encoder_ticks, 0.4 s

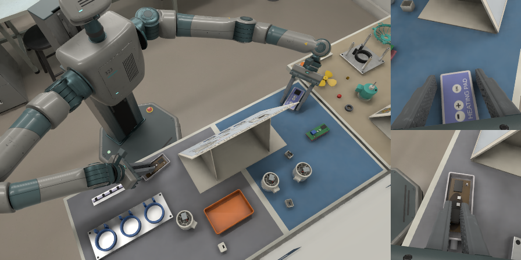R joints -49 108 42 136 -70 41 -29, 438 -227 33, 13 60 -79, 98 -22 -1, 15. L joints 78 41 -60 41 -70 96 -86, 750 376 22, 2 -68 -73, -100 -3 0, 66. Torso joints 525. Base. Camera 848 -401 1029, -32 37 -87, 80 60 -4
1489,3273,2524,3590,1254,2516,1714,15,2934,2516,1367,2518,1256,3144,1064,66,525,0,0,2048

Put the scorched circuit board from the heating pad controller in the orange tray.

1529,3271,2543,3585,1300,2555,1713,0,2958,2530,1373,2564,1255,3118,1159,32,525,0,0,2048
